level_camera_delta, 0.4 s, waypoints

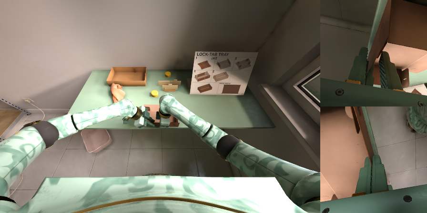R 13 589 293, -10 99 1, -1 1 -100, 0. L -47 585 295, 59 81 1, 1 -2 100, 20. Base. Head 0 54. Camera 1393, 0 81 58, 100 0 0

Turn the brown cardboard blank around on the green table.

R500500500500500500501 L492442502506510506511 B500500500
